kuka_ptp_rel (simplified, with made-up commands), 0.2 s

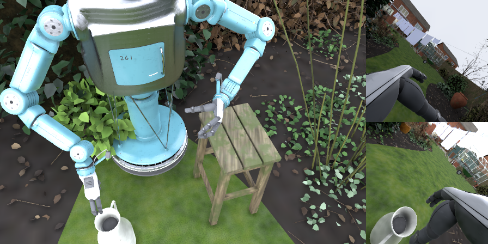R joints 32 45 -63 93 -4 -46 76, 470 -261 475, 0 -1 -100, 100 -5 0, 86, tips 15 -4 124, 21 98 125, 4 97 126. L joints 10 65 -44 121 -127 -21 -106, 421 142 769, 12 -99 -5, -99 -12 0, 96, tips 15 12 123, 21 -106 124, 4 -106 125. Torso joints 145. Camera 1009 -63 1491, -63 17 -76, 27 96 0

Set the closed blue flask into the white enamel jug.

R: PTP_REL {A1 -0.30, A2 0.80, A3 0.22, A4 1.56, A5 0.22, A6 -0.74, A7 -0.07}
R: GRIP(85.9)
